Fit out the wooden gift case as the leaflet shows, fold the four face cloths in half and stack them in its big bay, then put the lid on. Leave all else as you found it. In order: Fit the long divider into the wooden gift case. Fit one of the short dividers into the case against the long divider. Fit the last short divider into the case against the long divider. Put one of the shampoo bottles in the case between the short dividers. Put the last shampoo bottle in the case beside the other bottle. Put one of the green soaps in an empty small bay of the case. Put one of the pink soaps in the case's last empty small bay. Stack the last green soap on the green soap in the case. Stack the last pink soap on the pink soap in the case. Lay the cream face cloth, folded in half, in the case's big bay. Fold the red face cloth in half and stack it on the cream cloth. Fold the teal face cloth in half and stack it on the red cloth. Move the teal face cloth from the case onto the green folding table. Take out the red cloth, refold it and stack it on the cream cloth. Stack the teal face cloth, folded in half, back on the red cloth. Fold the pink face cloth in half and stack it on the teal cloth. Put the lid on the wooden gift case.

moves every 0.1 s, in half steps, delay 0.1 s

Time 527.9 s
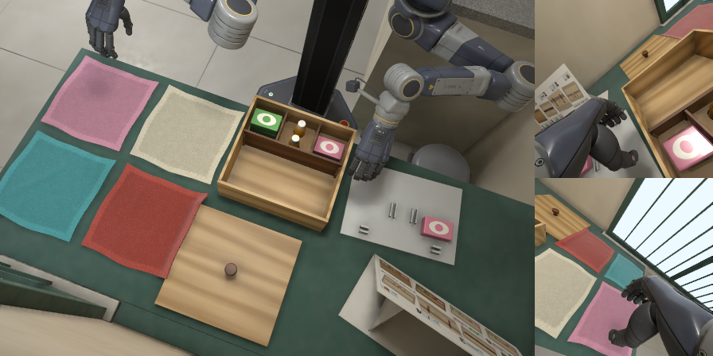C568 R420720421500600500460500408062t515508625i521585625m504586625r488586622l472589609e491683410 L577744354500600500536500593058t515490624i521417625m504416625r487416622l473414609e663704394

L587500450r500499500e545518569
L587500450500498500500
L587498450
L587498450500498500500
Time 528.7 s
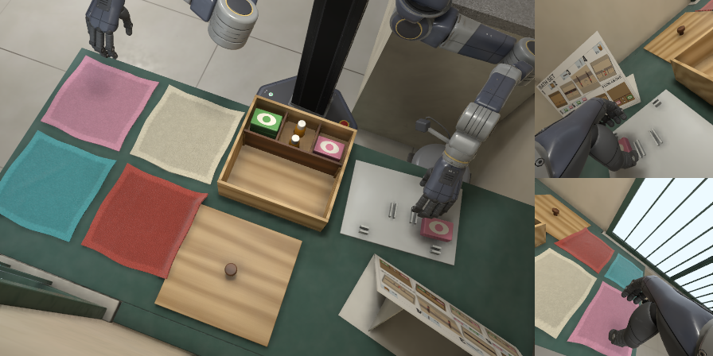C568 R420720421500600500460500408062t515508625i521585625m504586625r488586622l472589609e491683410 L615744331500600501534499594060t515490624i521416625m504416625r487416622l473414609e673710414

L577506456e500508502
L563518463498498498500
L549534473
L530548483500498500500
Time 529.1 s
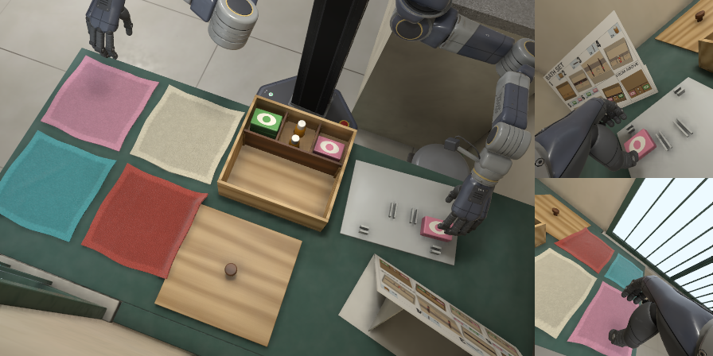C568 R420720421500600500460500408062t515508625i521585625m504586625r488586622l472589609e491683410 L629748322500600500533500594060t515491624i521416625m504416625r487415622l473414609e673713415

L518558492
L508562498
L504564502e494530506
L500558502e494526506
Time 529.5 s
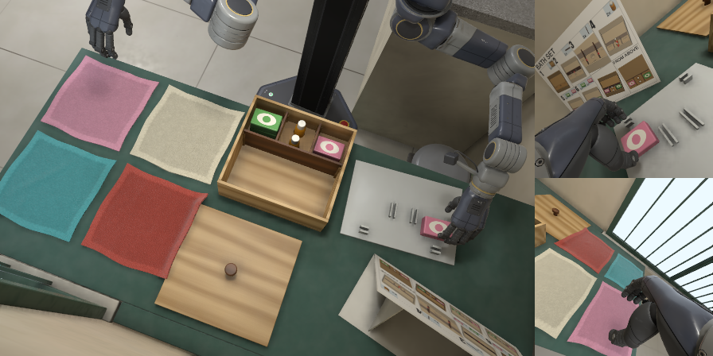C568 R420720421500600500460500408062t515508625i521585625m504586625r488586622l472589609e491683410 L632762321500600501532499595060t515491624i521416625m504416625r487415622l473414609e672720416

L498550502e494524504
L498542502
L500534502
L500518504
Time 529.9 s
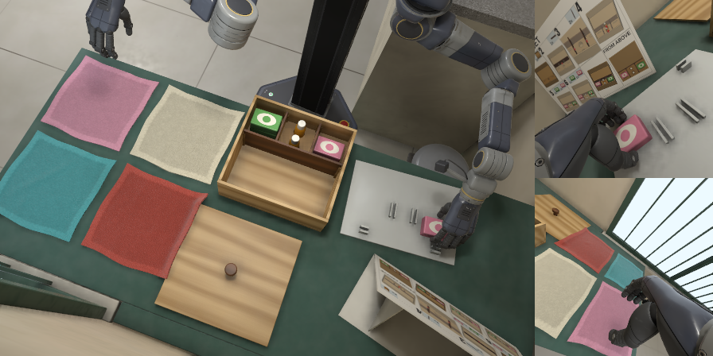C568 R420720421500600500460500408062t515508625i521585625m504586625r488586622l472589609e491683410 L632772320500600501532499595060t515491624i521416625m504416625r487415622l473414609e670725417

hold
hold
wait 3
L496496502
hold
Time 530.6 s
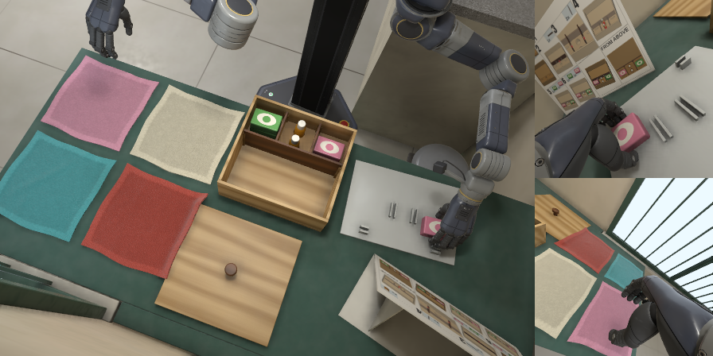C568 R420720421500600500460500408062t515508625i521585625m504586625r488586622l472589609e491683410 L632773321500600501532499595060t515491624i521416625m504416625r487415622l473414609e670726417

hold
hold
L500498502t500494500i500505500m500505500r500505500l500505500
hold
Li500505500m500505500r500505500l500504500
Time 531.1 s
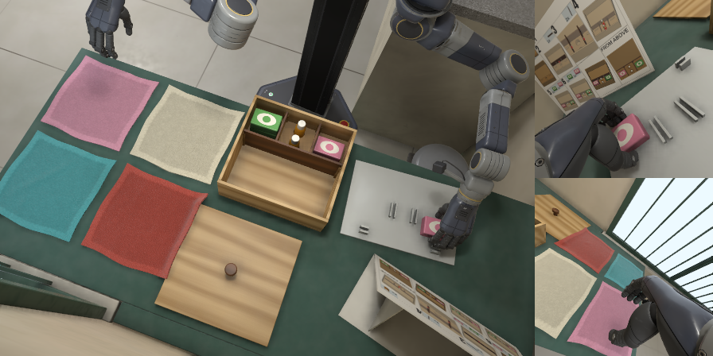C568 R420720421500600500460500408062t515508625i521585625m504586625r488586622l472589609e491683410 L631772321500600501532499595055t515488624i521418625m504418625r487418622l473417609e670726417

Lt500496500i500505500m500505500r500505500l500504500
Lt500501500i500501500m500505500r500505500l500504500
Lt500500501m500501500r500505500l500505500
Lt501485498i500507499m500502499
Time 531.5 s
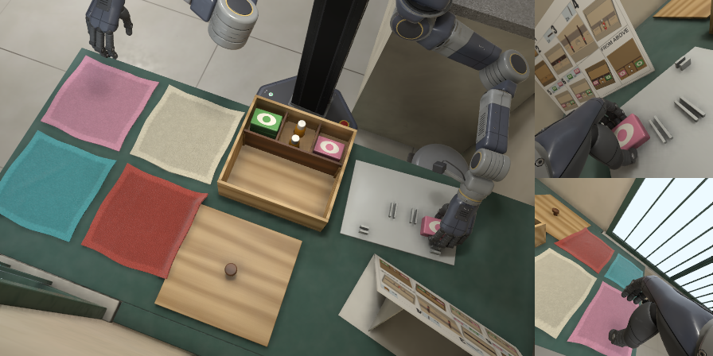C568 R420720421500600500460500408062t515508625i521585625m504586625r488586622l472589609e491683410 L631772321500600501532499595050t515487624i521421625m504423626r487424622l473422609e670726417

Lt502469493i499515497m500505498
Lt504460488i499520496m500509497r501506499
Lt503463489m500510498r501507498
Lt502462488i500523495m500513497l500503500
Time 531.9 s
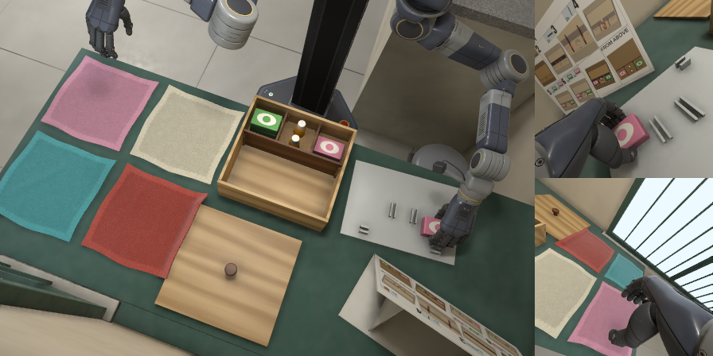C568 R420720421500600500460500408062t515508625i521585625m504586625r488586622l472589609e491683410 L631772321500600501532499595046t516483624i520421625m504423625r487424622l473424609e670726417

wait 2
Lm501511497r500506499
hold
L500492502
L500482502
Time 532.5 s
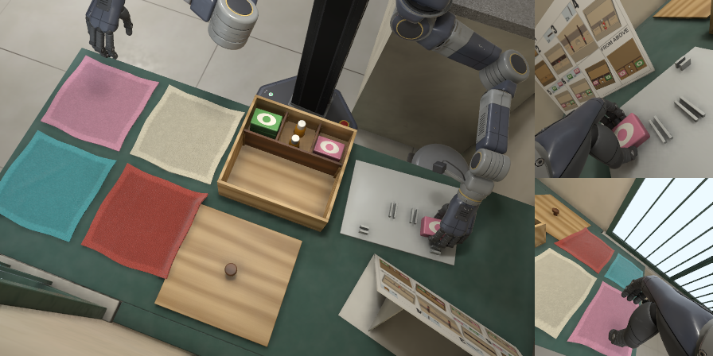C568 R420720421500600500460500408062t515508625i521585625m504586625r488586622l472589609e491683410 L631772321500600501532499595046t516483624i521422625m504423625r487425622l473427609e670726417

L498470504
L498460504
L500452504e506474494
L500446504e506470492
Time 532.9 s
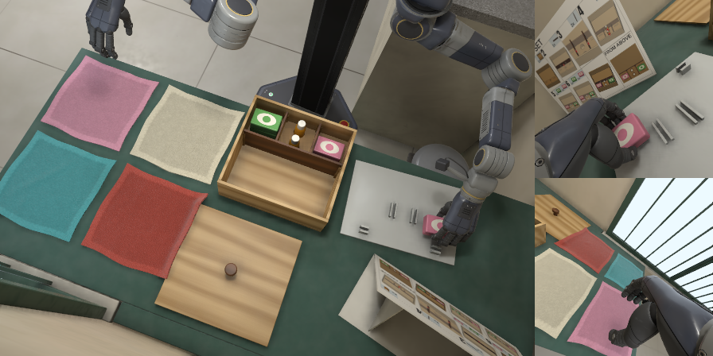C568 R420720421500600500460500408062t515508625i521585625m504586625r488586622l472589609e491683410 L631766321500600501532499595046t516483624i521422625m504423625r487425622l473427609e671722416

L500442504t500462487e506470494
L498438506e506466494
L494440508
L488444514
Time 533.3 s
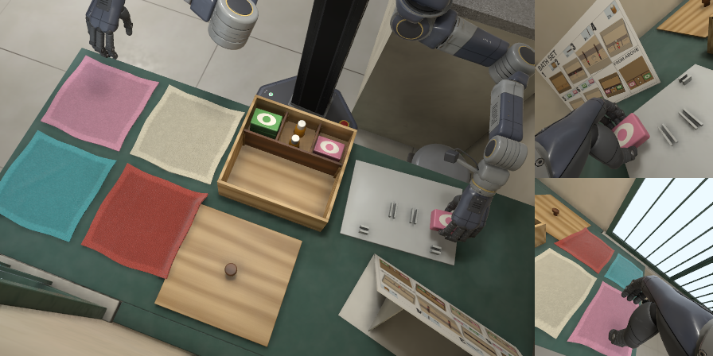C568 R420720421500600500460500408062t515508625i521585625m504586625r488586622l472589609e491683410 L631753322500600500532500595046t515483624i521422625m504423625r487425622l473427609e673715416

L478452522500502500500
L467460527
L457470533
L449484539500502500500e504484504
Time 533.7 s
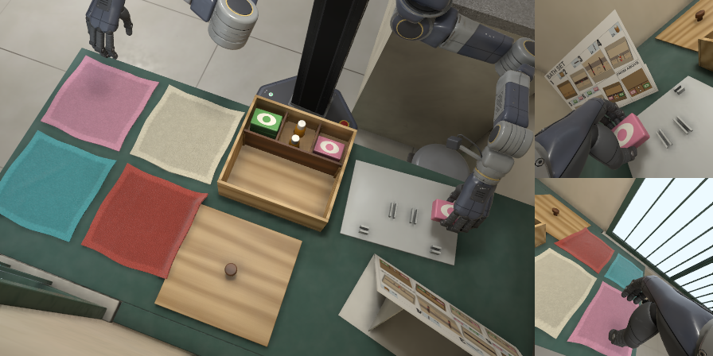C568 R420720421500600500460500408062t515508625i521585625m504586625r488586622l472589609e491683410 L626744326500600500533500594046t515483624i521422625m504423625r487425622l473427609e673711416

L443492545
L439496549500502500500
L435498549500502500500
L435498549e498490490
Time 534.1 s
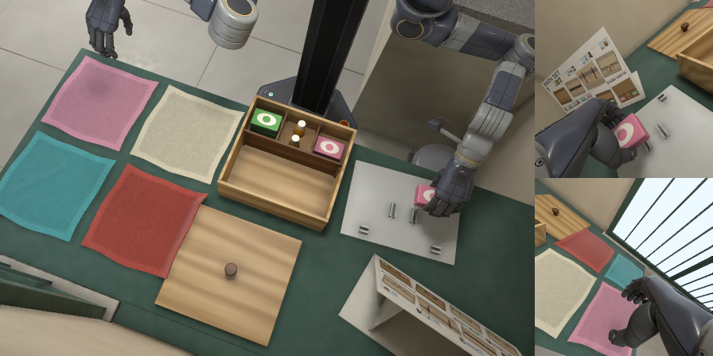C568 R420720421500600500460500408062t515508625i521585625m504586625r488586622l472589609e491683410 L613743335500600500534500594046t515483624i521422625m504423625r487425622l473427609e674710416

L435498549500502500500e496488484
L437498549e494490480
L437498549500502500500e489488472
L437498549500504500500e487490468
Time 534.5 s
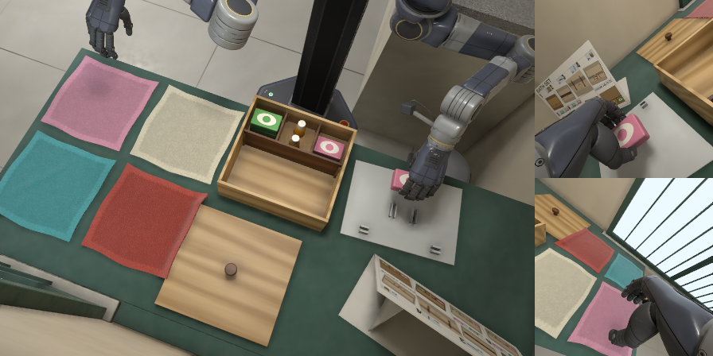C568 R420720421500600500460500408062t515508625i521585625m504586625r488586622l472589609e491683410 L599743346500600500535500594046t515483624i521422625m504423625r487425622l473427609e673707412

L435500549e485490462
L435498549502502500500e481484454
L437498547502502500500e473482447
L437498547500502500500e469486443
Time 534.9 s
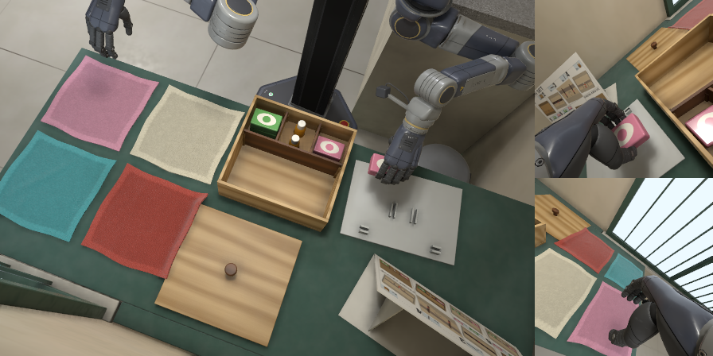C568 R420720421500600500460500408062t515508625i521585625m504586625r488586622l472589609e491683410 L585743356500600501537499593046t515483624i521422625m504423625r487425622l473427609e668704403

L437498549500502500500e463484439
L437498549500502500500e451482433
L439498547500502500500e445482433
L441500545500502500500e439482435
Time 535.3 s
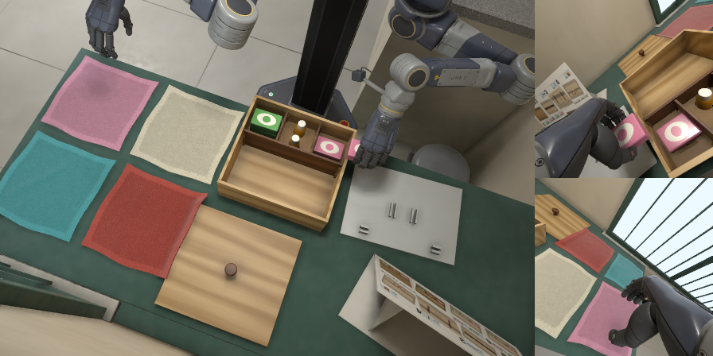C568 R420720421500600500460500408062t515508625i521585625m504586625r488586622l472589609e491683410 L571743366500600500538499592046t515483624i521422625m504423625r487425622l473427609e659701389

L447500541500502500500e437484441
L453502537500502500500e439488449
L461506529e449492459
L474516521500502500500e463502473
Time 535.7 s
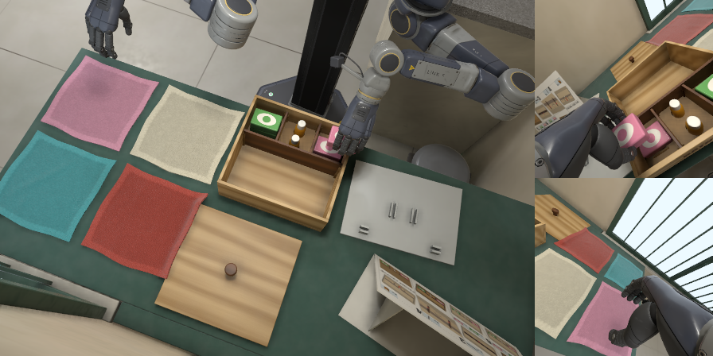C568 R420720421500600500460500408062t515508625i521585625m504586625r488586622l472589609e491682410 L560744374500600500540500592046t515483624i521422625m504423625r487425622l473427609e646698378

L486522514e482508486
L496524508e494512494
L500518504t500462488e498508500
hold
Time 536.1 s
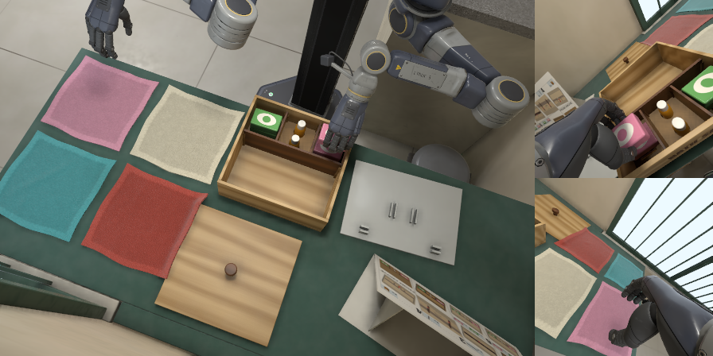C568 R420719421500600500460500408062t515508625i521585625m504586625r488586622l472589609e491683410 L557748376500600500540500592046t515483624i521422625m504423625r487425622l473427609e643699376

L500500502
hold
hold
hold
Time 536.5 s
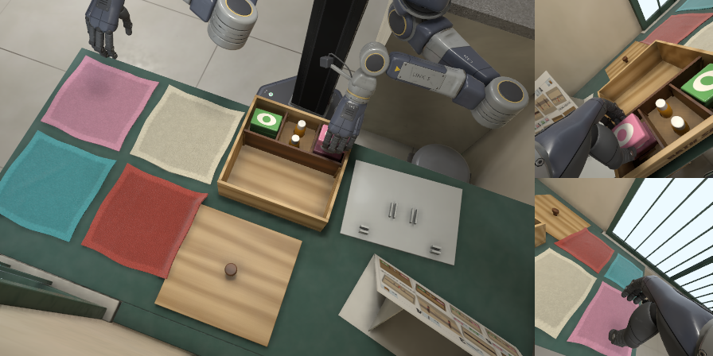C568 R420720421500600500460500408062t515508625i521585625m504586625r488586622l472589609e491683411 L557749376500600500540500592046t514483624i521422625m504423625r487424622l473427609e643699376

hold
L502500502
hold
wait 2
L500506502
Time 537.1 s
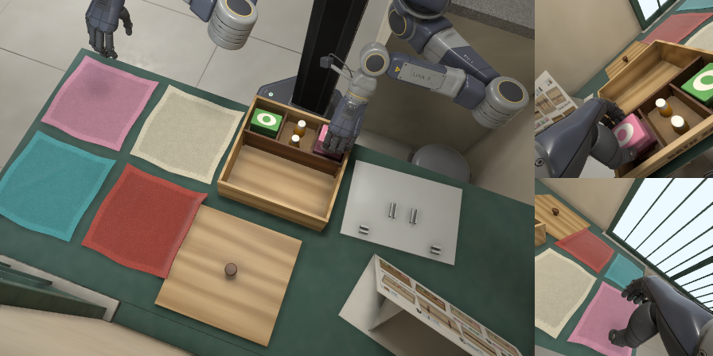C568 R420720421500600500460500408062t515508625i521585625m504586625r488586622l472589609e491683411 L558749376500600500540499592046t514483624i521422625m504423625r487424622l473427609e644700376

L500514502
L500520502
L500520502
L502520502
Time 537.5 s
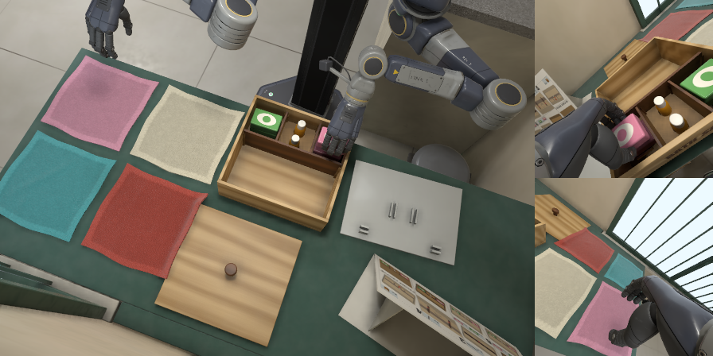C568 R420720421500600500460500408062t515508625i521585625m504586625r488586622l472589609e491683411 L558753376500600501540499592046t514483624i521422625m504423625r487424622l473427609e643702376

L502520502
L500516502
L500512500t501470492i500516497m500509498r501505499
Lt500490499i500506500m500503500r500502500
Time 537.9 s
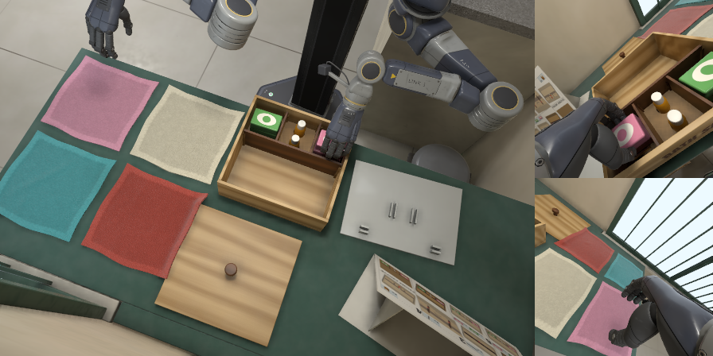C568 R420720421500600500460500408062t515508625i521585625m504586625r488586622l472589609e491683411 L558757376500600500540499592046t514484624i521422625m504423625r487424622l473427609e644704376

Lt500501500i500499500m500499500r500499500l500499500
Lt500502500i500498500m500498500r500498500l500497500
Lt500502500i500496500m500496500r500496500l500496500
L500498502t500503500i500496500m500495500r500495500l500495500
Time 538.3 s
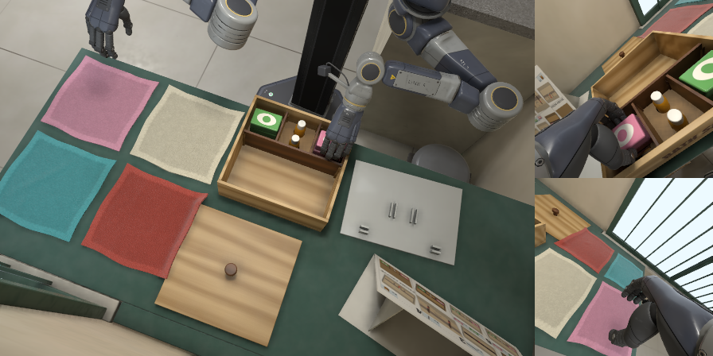C568 R420720421500600500460500408062t515508625i521585625m504586625r488586622l472589609e491683411 L558758376500600500540499592051t514487624i521420625m504421625r487422622l473424609e644705377

Lt500505500i500496500m500493500r500495500l500493500
Lt501504500i500499500m500493500l500494500
Li500501500m500492500r500499500l499495500
Lm500492500
